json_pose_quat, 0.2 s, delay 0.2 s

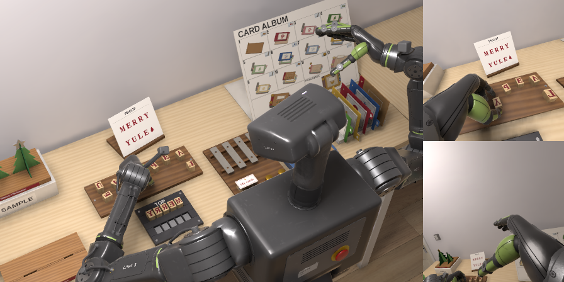R 360 -312 1271, 38 84 -39, 89 -22 40, 96, tips 15 -12 123, 21 106 124, 4 106 125, -13 107 122, -28 104 102. L 540 125 843, 5 -41 -91, -99 -12 0, 17, tips 15 -25 124, 15 -69 126, 7 -43 74, -10 -40 66, -22 -39 59. Base. Camera -596 601 2373, 57 -35 -75, -50 -86 2
{"right": {"position": [0.360, -0.312, 1.271], "rotation": [0.187, -0.584, -0.597, -0.517], "gripper": 0.096, "thumb": [0.015, -0.012, 0.123], "index": [0.021, 0.106, 0.124], "middle": [0.004, 0.106, 0.125], "ring": [-0.013, 0.107, 0.122], "little": [-0.028, 0.104, 0.102]}, "left": {"position": [0.540, 0.125, 0.843], "rotation": [0.139, 0.733, -0.647, 0.158], "gripper": 0.017, "thumb": [0.015, -0.025, 0.124], "index": [0.015, -0.069, 0.126], "middle": [0.007, -0.043, 0.074], "ring": [-0.010, -0.040, 0.066], "little": [-0.022, -0.039, 0.059]}, "base": [0.000, 0.000, 0.000]}

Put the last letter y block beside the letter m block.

{"left": {"position": [0.540, 0.125, 0.836], "gripper": 0.009, "thumb": [0.015, -0.030, 0.124], "index": [0.015, -0.063, 0.126], "little": [-0.021, -0.039, 0.059]}}
